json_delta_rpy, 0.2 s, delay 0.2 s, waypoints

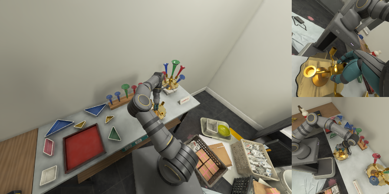R 446 -2 153, 0 0 -100, -93 36 0, 38, tips 13 14 105, 20 64 105, 5 65 105. Camera 38 181 769, 63 -16 -76, -21 -98 3

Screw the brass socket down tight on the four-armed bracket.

{"arm": {"position": {"x": -0.6, "y": 0.5, "z": 0.6}, "rotation": {"roll": -0.2, "pitch": -0.3, "yaw": 15.5}, "grip": 0.51, "thumb": {"thumb_x": -0.1, "thumb_y": -0.8, "thumb_z": 0.0}, "index": {"index_x": 0.0, "index_y": 1.0, "index_z": -0.1}, "middle": {"middle_x": 0.0, "middle_y": 1.4, "middle_z": -0.1}}}
